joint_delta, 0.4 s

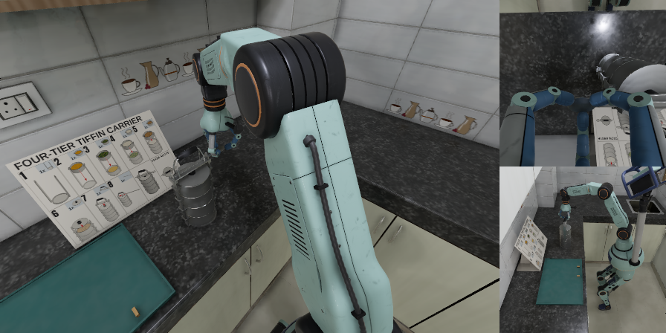R joints 23 21 81 3 71 -84, 483 -199 224, -1 0 -100, 50 86 0, 27, tips 0 -23 133, 17 10 132, -19 11 133. Torso joints 260. Base. Camera 31 148 656, 51 -55 -67, -73 -68 0

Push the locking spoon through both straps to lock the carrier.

R489494509499496511485t500502499i497499498m504499498
